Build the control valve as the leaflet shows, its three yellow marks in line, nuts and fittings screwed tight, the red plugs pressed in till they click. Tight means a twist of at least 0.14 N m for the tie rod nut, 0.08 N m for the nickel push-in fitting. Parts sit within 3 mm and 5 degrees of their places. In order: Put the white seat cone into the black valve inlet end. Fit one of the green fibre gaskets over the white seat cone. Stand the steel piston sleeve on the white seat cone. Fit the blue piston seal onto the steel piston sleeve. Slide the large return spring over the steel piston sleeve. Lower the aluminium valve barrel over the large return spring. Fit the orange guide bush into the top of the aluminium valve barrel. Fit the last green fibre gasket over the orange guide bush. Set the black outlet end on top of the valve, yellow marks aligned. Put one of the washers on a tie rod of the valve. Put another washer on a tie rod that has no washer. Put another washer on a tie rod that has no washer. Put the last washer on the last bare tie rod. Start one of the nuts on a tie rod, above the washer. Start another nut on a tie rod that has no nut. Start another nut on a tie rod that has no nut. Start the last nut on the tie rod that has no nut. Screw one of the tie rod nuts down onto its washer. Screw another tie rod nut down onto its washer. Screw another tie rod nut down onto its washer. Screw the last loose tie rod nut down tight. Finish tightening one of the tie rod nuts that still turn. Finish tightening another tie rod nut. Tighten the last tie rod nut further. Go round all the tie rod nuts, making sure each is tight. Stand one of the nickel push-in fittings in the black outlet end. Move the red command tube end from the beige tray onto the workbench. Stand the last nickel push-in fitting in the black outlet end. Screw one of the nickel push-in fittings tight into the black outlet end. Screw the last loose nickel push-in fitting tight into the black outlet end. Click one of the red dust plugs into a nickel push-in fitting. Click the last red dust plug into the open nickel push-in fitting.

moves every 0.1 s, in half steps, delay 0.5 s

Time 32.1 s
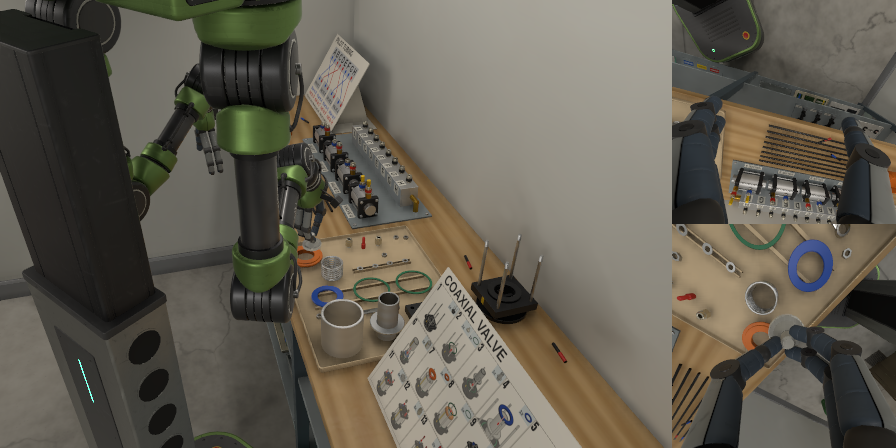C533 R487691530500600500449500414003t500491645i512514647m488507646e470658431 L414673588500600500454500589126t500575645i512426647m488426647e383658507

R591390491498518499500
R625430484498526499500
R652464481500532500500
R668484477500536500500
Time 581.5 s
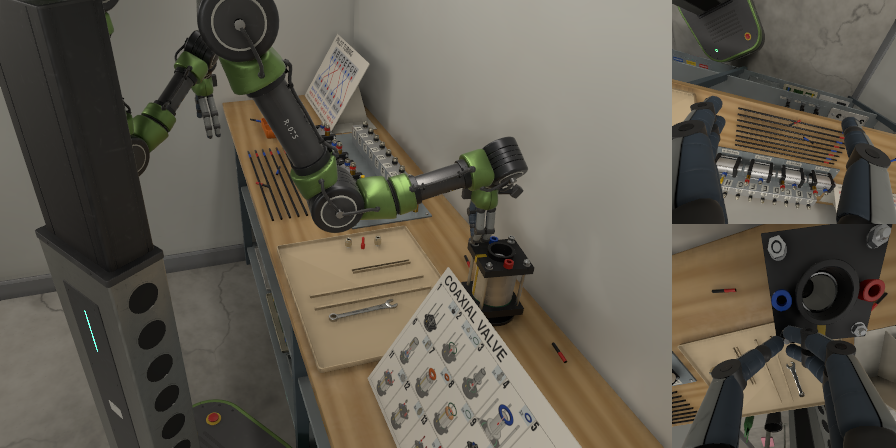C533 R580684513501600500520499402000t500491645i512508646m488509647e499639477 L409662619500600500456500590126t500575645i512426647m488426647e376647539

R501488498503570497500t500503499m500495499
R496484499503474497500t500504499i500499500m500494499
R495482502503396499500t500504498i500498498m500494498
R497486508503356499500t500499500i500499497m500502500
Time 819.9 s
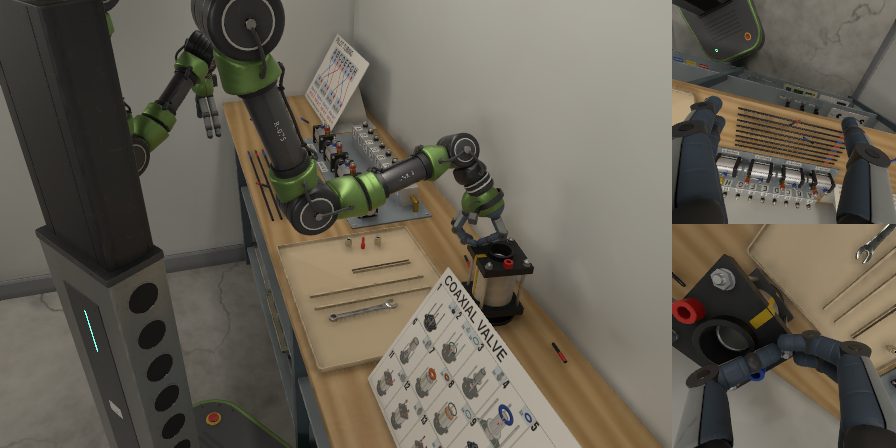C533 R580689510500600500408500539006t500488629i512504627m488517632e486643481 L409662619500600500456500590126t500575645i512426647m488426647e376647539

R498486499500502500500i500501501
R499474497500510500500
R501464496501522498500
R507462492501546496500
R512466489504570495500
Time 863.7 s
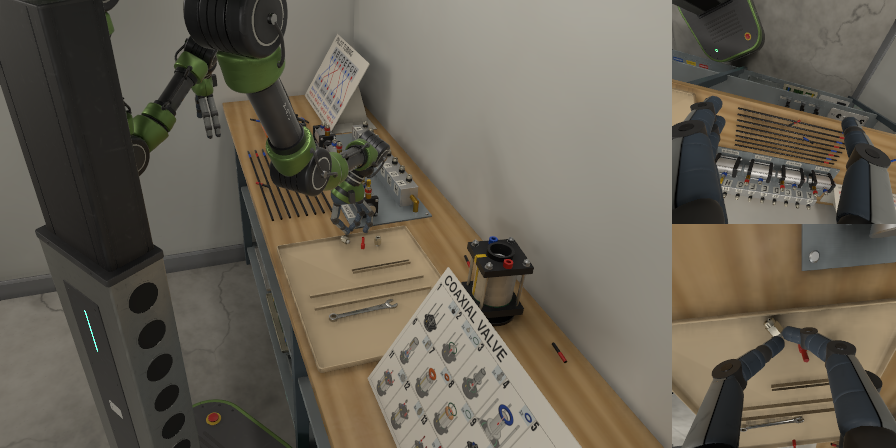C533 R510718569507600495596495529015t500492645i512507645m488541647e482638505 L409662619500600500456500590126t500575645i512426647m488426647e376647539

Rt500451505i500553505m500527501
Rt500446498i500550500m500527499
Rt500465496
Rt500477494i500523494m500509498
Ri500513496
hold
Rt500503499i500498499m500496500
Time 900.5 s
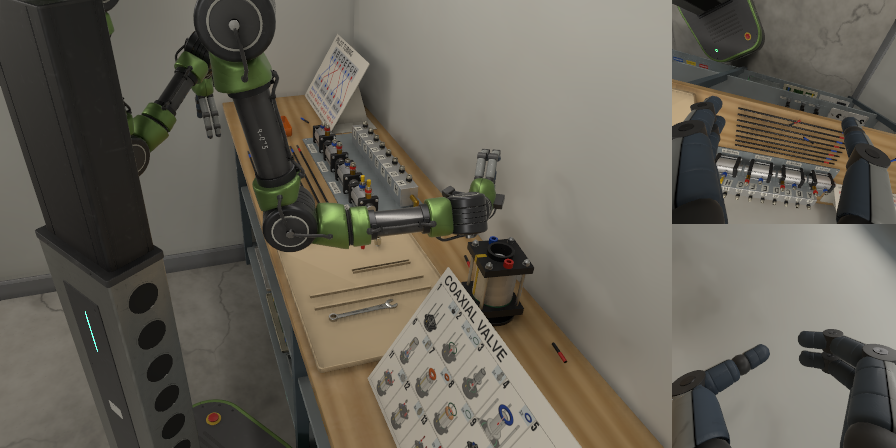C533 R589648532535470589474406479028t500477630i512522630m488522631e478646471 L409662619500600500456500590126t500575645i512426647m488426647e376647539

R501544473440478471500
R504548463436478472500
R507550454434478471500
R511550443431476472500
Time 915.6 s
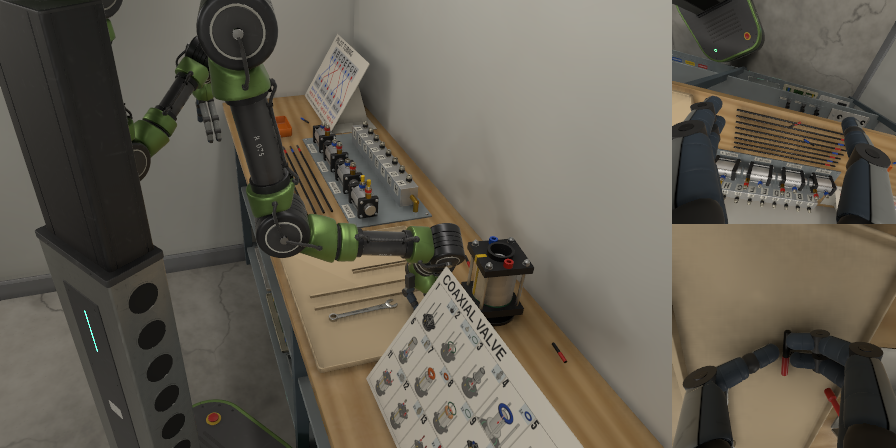C533 R552729492507599488553486416008t500487629i512511629m488513630e474649471 L409665619500600500456500590126t500575645i512426647m488426647e376650539

R499490497500498500500
R502478494500492500500
R507468486500472500500
R514462477501450498500
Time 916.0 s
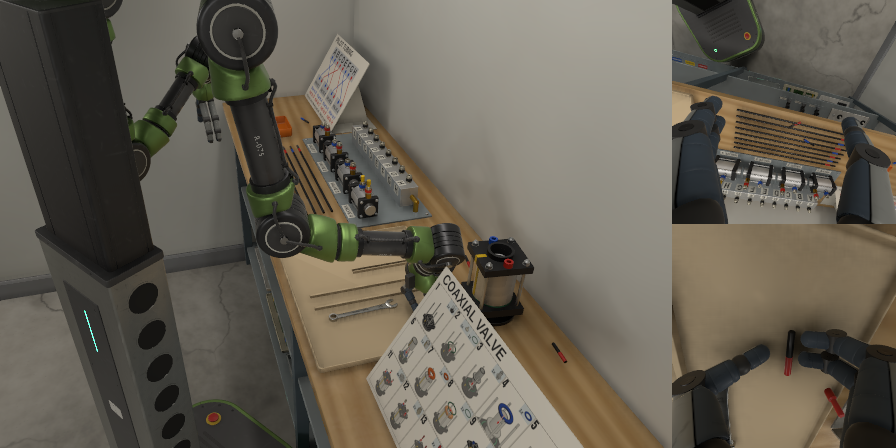C533 R552729492508599488553486416028t500477629i512524630m488521630e474649471 L409665619500600500456500590126t500575645i512426647m488426647e376650539

R522464467498428493500
R529472459494410485500
R531480453490400480500
R531486453484394478500
R531490452479394480500
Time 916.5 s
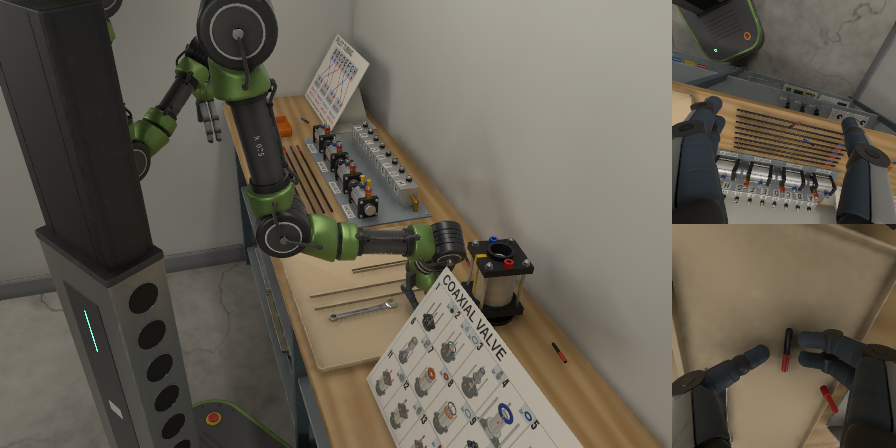C533 R552727492508599488556486419027t500477629i512522630m488521630e474649471 L409665619500600500456500590126t500575645i512426647m488426647e376650539

R531494453475394487500
R533496452472394497500
R535496453468396506500
R535498453468396512500
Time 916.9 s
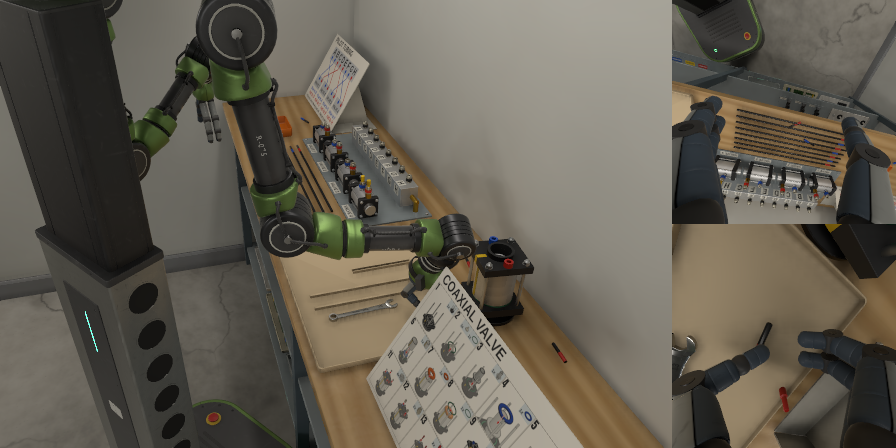C533 R557722486519598492584480449027t500477629i512522630m488521630e476649471 L409665619500600500456500590126t500575645i512426647m488426647e376650539

R537498454469396517500
R535498453473394524500
R538496452475394530500
R536496451480394533500
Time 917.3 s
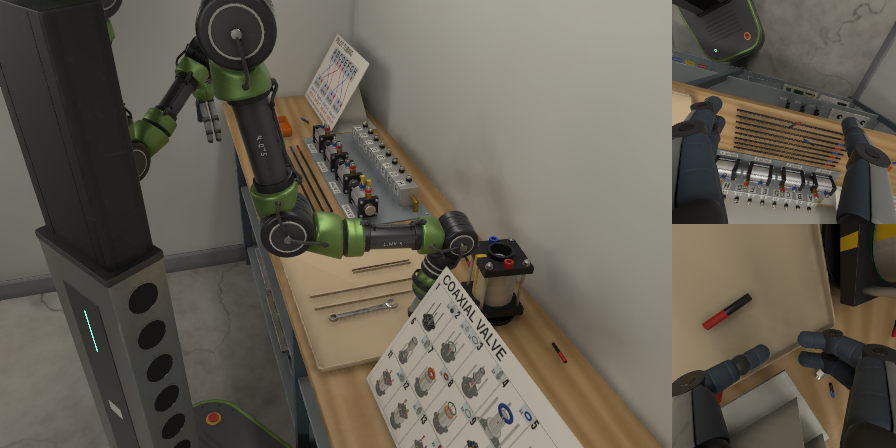C533 R561721480530595495595469497027t500477629i512522630m488521630e477649471 L409665619500600500456500590126t500575645i512426647m488426647e376650539

R538496452484394535500
R536498451489392532500
R536498451491392526500
R534498450495394520500
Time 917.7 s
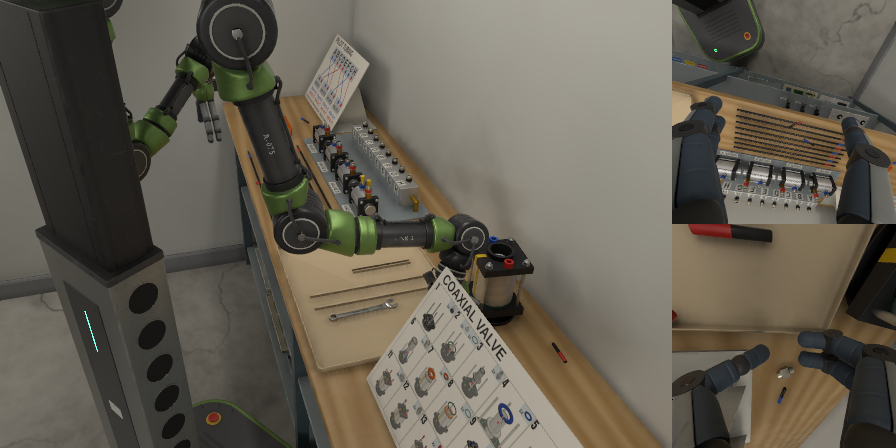C533 R568721472526596497579481558027t500477629i512522630m488521630e483648472 L409665619500600500456500590126t500575645i512426647m488426647e376650539

R533498452497398514500
R526504460499414508500
R519510469501432504500
R511514480502458501500
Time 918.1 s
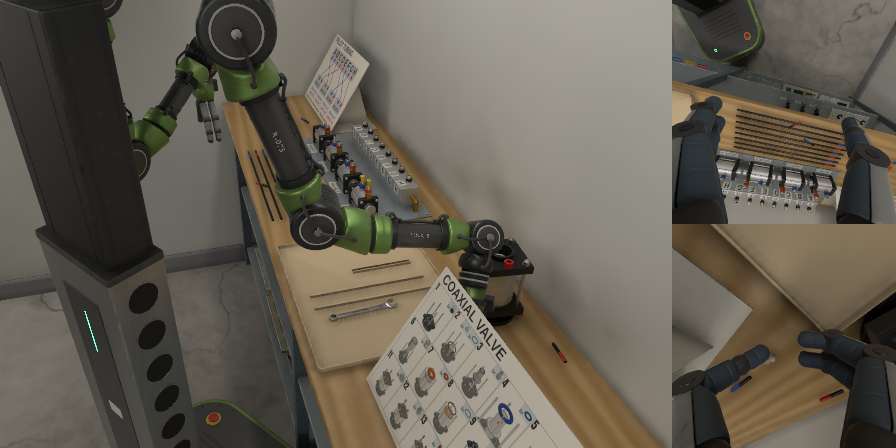C533 R574721465510599498536498593027t500477629i512522630m488521630e491646472 L409665619500600500456500590126t500575645i512426647m488426647e376650539

R506516489500476500500
hold
R498506499
hold
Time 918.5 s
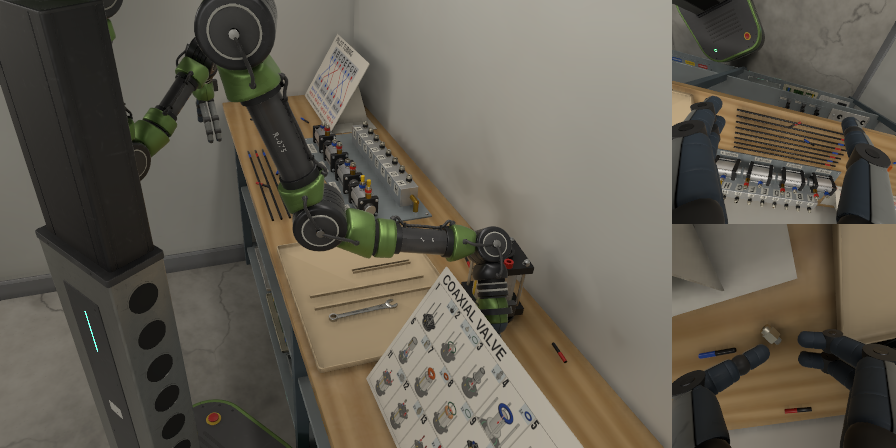C533 R579721458500600500483500599027t500477629i512522630m488521630e492645471 L409665619500600500456500590126t500575645i512426647m488426647e376650539

hold
hold
hold
hold
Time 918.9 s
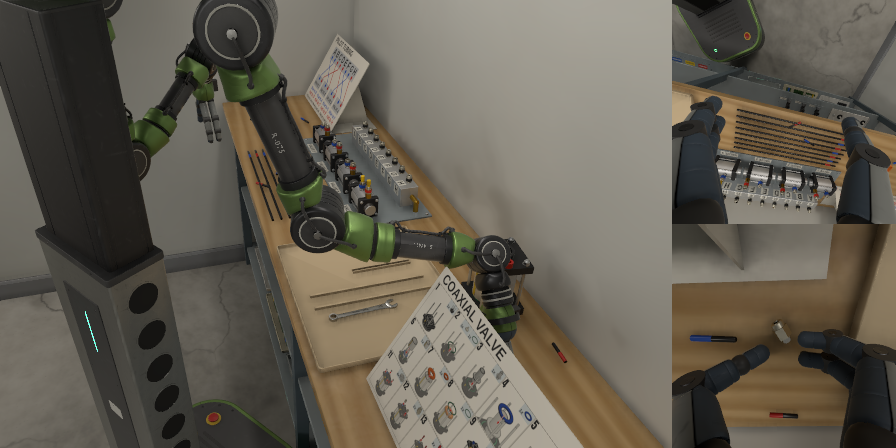C533 R581723455499600500464500593027t500477629i512522630m488521630e491645470 L409665619500600500456500590126t500575645i512426647m488426647e376650539

R498504499501502498500
R498510499
R501520498503502499500
R501526498503502499500
R501528498
R498526499
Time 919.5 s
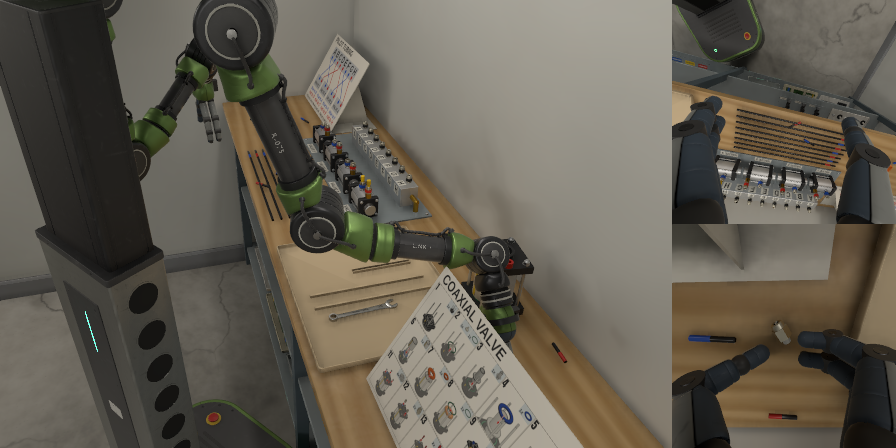C533 R581724455500600500464500593027t500477629i512522630m488521630e491646470 L409665619500600500456500590126t500575645i512426647m488426647e376650539

R498520499501500498500
R498514499
hold
R498502499
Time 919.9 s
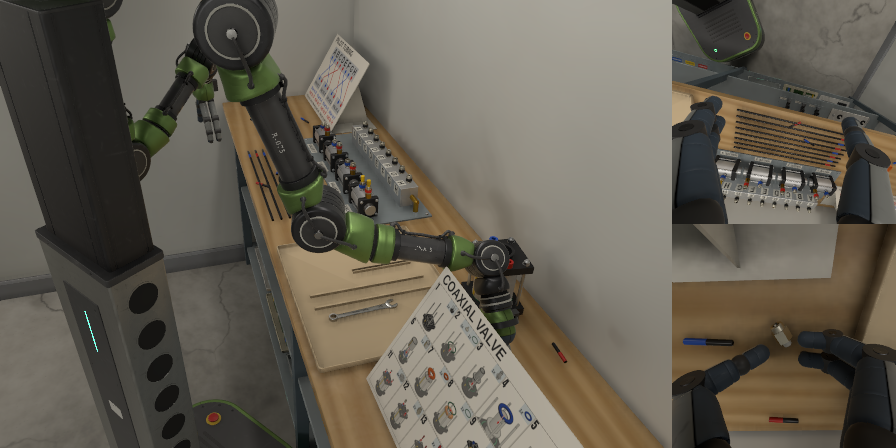C533 R581726455500600501465500594027t500477629i512522630m488521630e492645470 L409665619500600500456500590126t500575645i512426647m488426647e376650539

hold
hold
hold
Rt500505500i500495500m500496500
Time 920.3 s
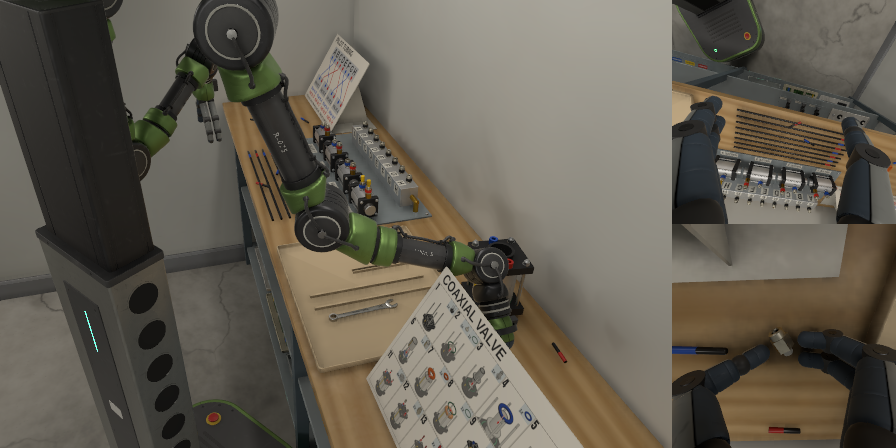C533 R581730455501600501465499594027t500477629i512522630m488521630e493645470 L409665619500600500456500590126t500575645i512426647m488426647e376650539

hold
Rm500496500
Rt500505500i500495500m500496500
Rt500505500i500496500m500496500
Ri500495500m500496500
Rt500499500i500501500m500496500
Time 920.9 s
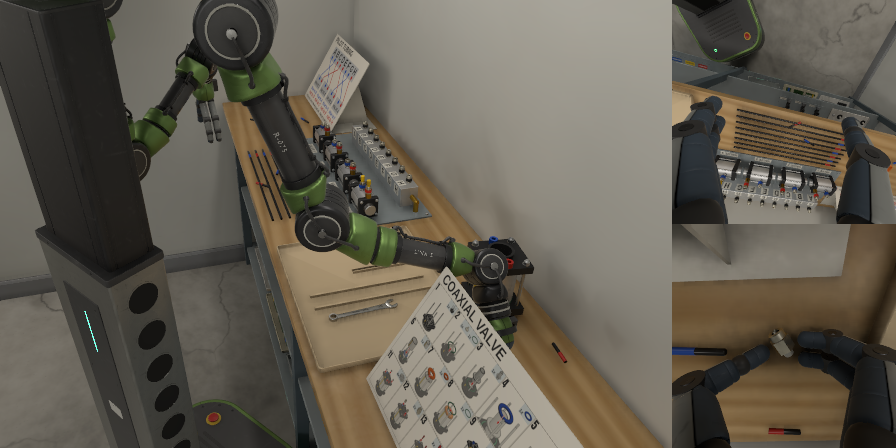C533 R581731455501600501465499594026t500478629i512521630m488521630e494645470 L409665619500600500456500590126t500575645i512426647m488426647e376650539

Rm500496501
Rm500496501
R498500499m500495500
Rm500495500
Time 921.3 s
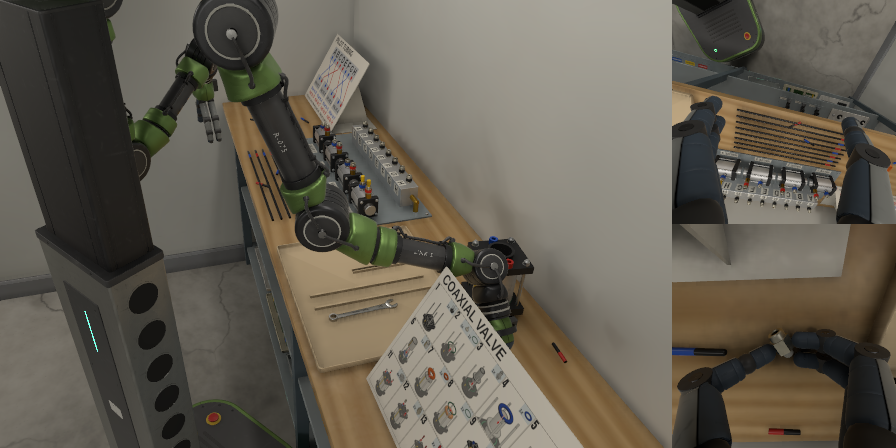C533 R581731455501600501465499594015t500484629i512516631m488516630e493645470 L409665619500600500456500590126t500575645i512426647m488426647e376650539

Rm500495500
Rt500501499i500499499m500499499
Rt500505498i500496499m500498498
R498498499t500508495i500493497m500496496
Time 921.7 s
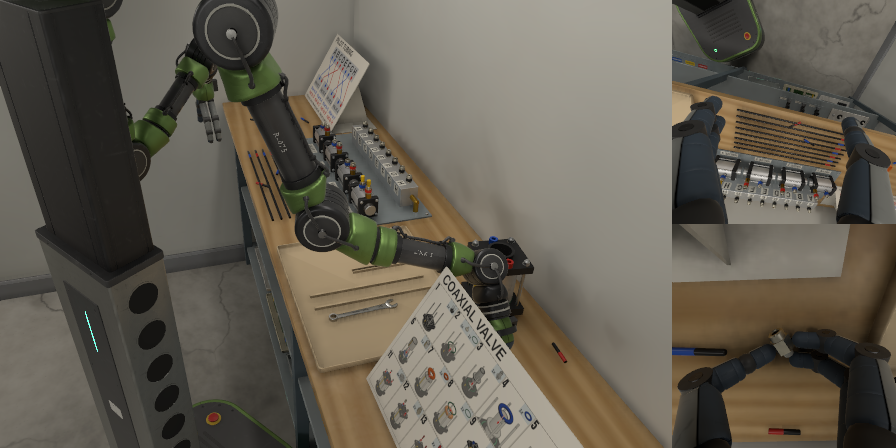C533 R581731455501600501465499594014t500483629i512517631m488511631e493645470 L409665619500600500456500590126t500575645i512426647m488426647e376650539

Rt500509495i500493497m500495496
R498498499t500506497m500496498
Rt500504499m500499500
hold
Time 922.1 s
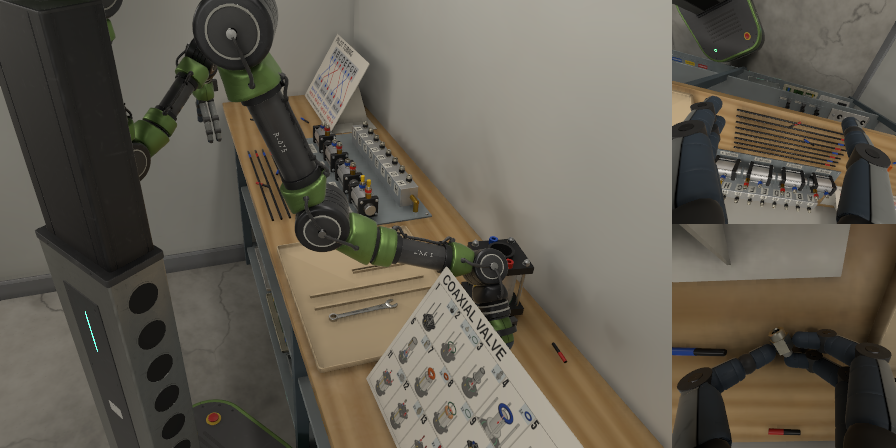C533 R581731455501600501465499594012t500483629i512517630m488507631e494645470 L409665619500600500456500590126t500575645i512426647m488426647e376650539

R498500499
Rm500499500
hold
hold
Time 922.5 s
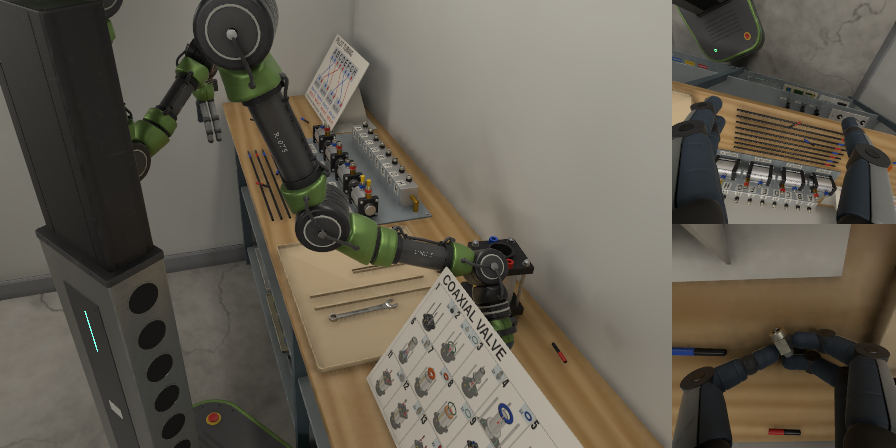C533 R581731455501600501465499594006t500487627i512516630m488504628e494645470 L409665619500600500456500590126t500575645i512426647m488426647e376650539

hold
hold
hold
R498498499
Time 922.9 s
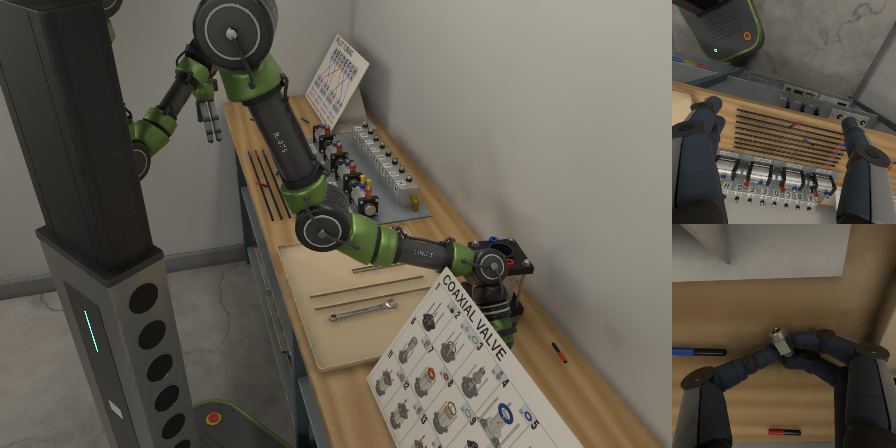C533 R581731455501600501465499594007t500486628i512516630m488505629e494645470 L409665619500600500456500590126t500575645i512426647m488426647e376650539

R498496499
hold
R498494499
R498492499
R497490501
R497486503i500493496m500499500
R496482505
R496478507
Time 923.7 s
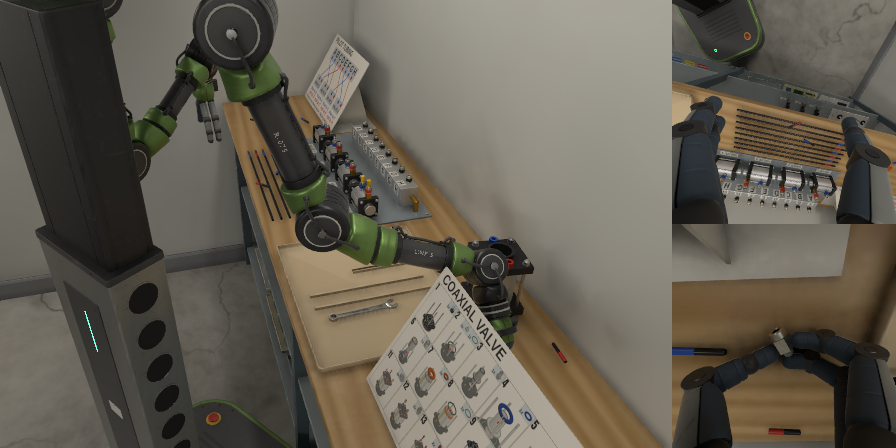C533 R581731455501600501465499594007t500486628i512516630m488504629e494645470 L409665619500600500456500590126t500575645i512426647m488426647e376650539

R494476511
R494476511
R494478511
R495484509
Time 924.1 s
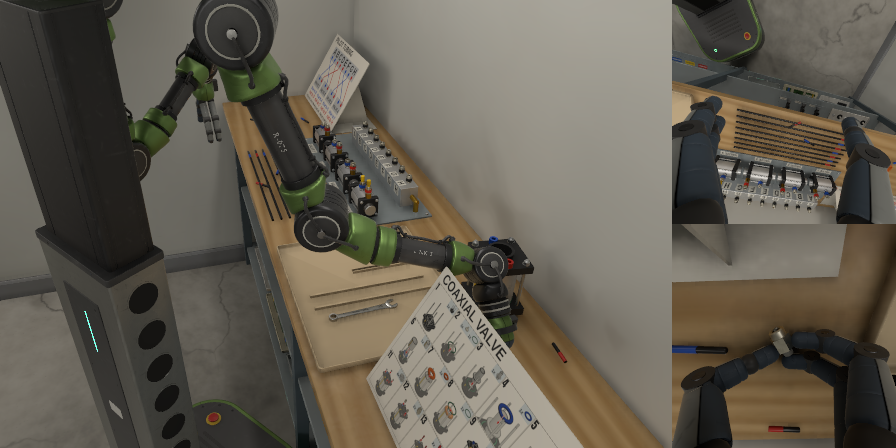C533 R581729455501600501465499594006t500486628i512515630m488504629e493645470 L409665619500600500456500590126t500575645i512426647m488426647e376650539

R496488507
hold
hold
hold
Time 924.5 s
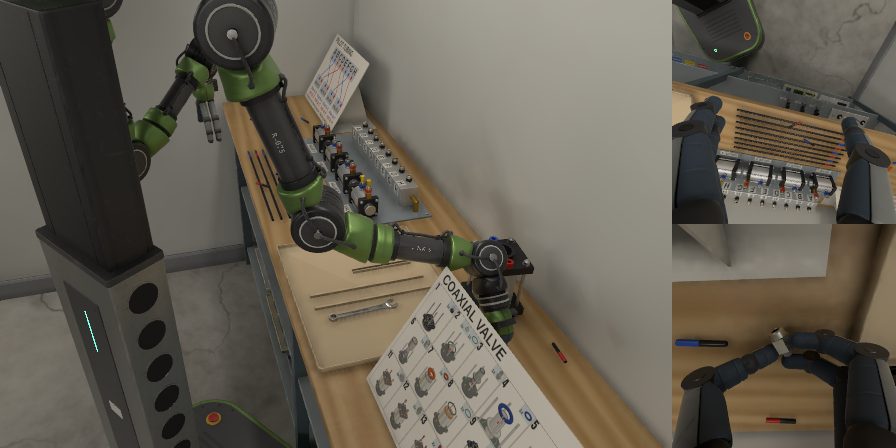C533 R581726457501600501465499594006t500486628i512515629m488504629e491645470 L409665619500600500456500590126t500575645i512426647m488426647e376650539

hold
Ri500493497m500508504
hold
Rm500509504
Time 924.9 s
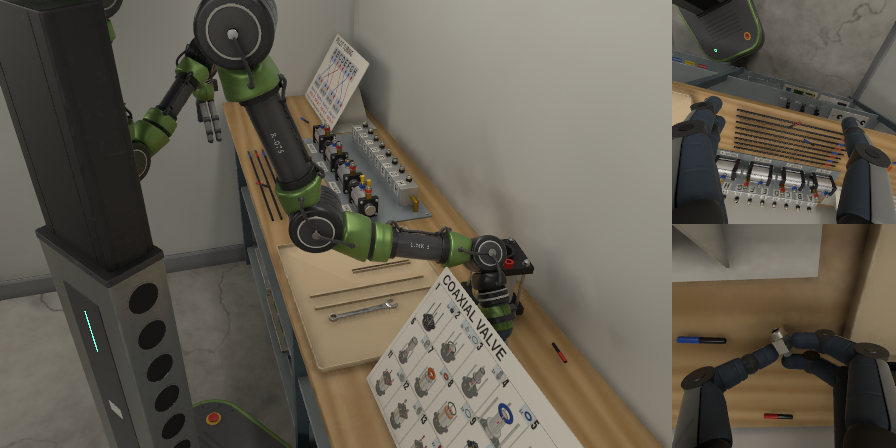C533 R580725458501600501465499594006t500486628i512515629m488504629e490646470 L409665619500600500456500590126t500575645i512426647m488426647e376650539

Rm500509504
Rt500505498m500509504
Rm500509503
Rm500510503
Rm500510503
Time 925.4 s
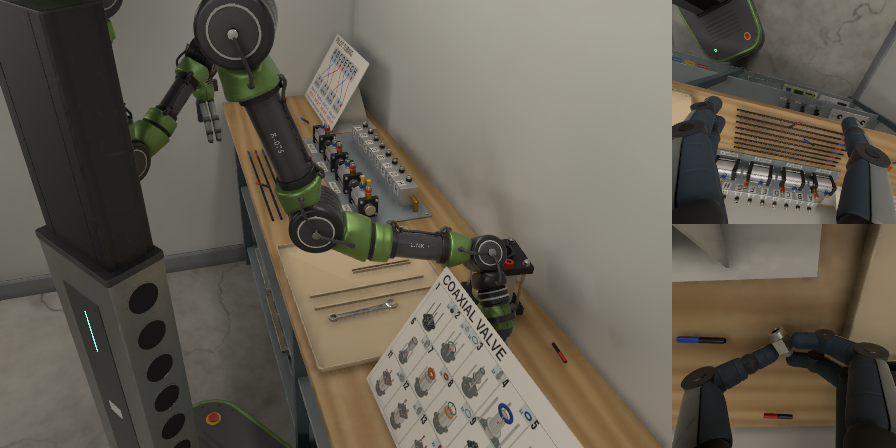C533 R580724458501600501465499594009t500486628i512515629m488510632e490646470 L409665619500600500456500590126t500575645i512426647m488426647e376650539

Rm500510503
hold
hold
R496488505
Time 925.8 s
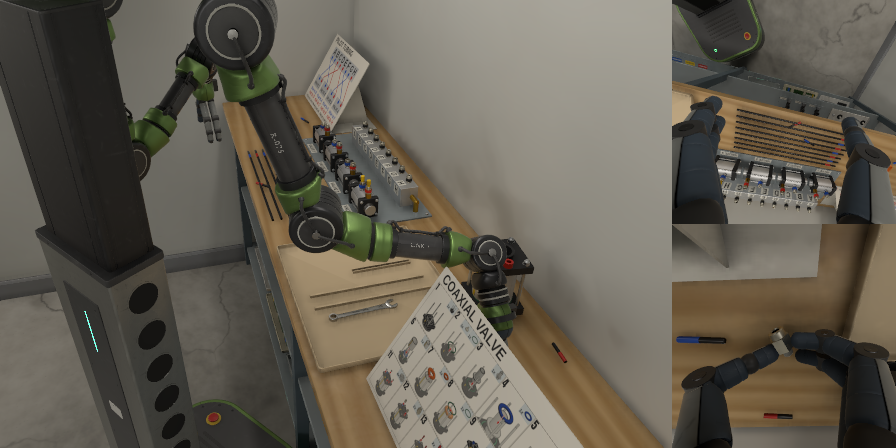C533 R580724458501600501465499594013t500487628i512515629m488519636e490646470 L409665619500600500456500590126t500575645i512426647m488426647e376650539

R494476511
R490454522
R488438534503500499500
R481438550510502497500
